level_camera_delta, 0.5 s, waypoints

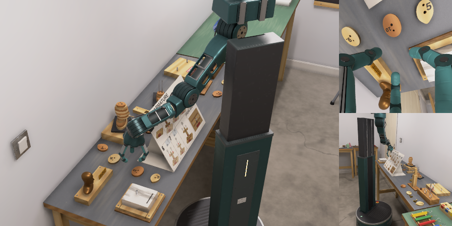R -156 1272 1441, -9 99 6, 15 8 -98, 55, tips 0 -36 153, 31 18 152, -31 18 152. Base. Camera 1409, 0 58 81, 100 0 0

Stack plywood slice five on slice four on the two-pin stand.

R595591498493502489499t500500500i500500500m500500500 B500500500
